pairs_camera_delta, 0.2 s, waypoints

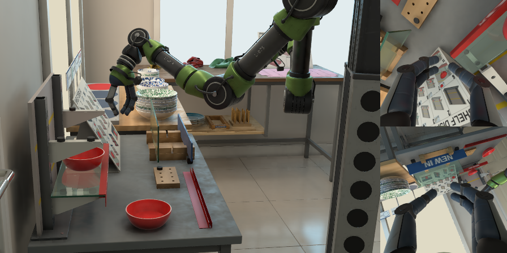R 248 -228 2003, -75 61 -26, 29 -4 -95, 25, tips 0 -22 145, 12 21 146, -12 20 146. L -230 -53 1618, -8 96 26, -70 13 -70, 18, tips 0 18 145, 12 -17 147, -12 -17 147. Base. Camera 591, 2 -96 -28

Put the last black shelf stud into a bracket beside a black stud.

R: position x=+0 y=+0 z=-1 rotation rx=+0.2 ry=-0.2 rz=+0.0 grip=+1 thumb thumb_x=+0 thumb_y=-1 thumb_z=-1 index index_x=+0 index_y=+0 index_z=+0 middle middle_x=+0 middle_y=+0 middle_z=+0 | L: position x=+76 y=+88 z=+13 rotation rx=+0.4 ry=+4.6 rz=+0.2 grip=-1 thumb thumb_x=+0 thumb_y=+0 thumb_z=+0 index index_x=+0 index_y=+0 index_z=+0 middle middle_x=+0 middle_y=+0 middle_z=+0 | base forward=+0 left=+0 turn_left=+0.0
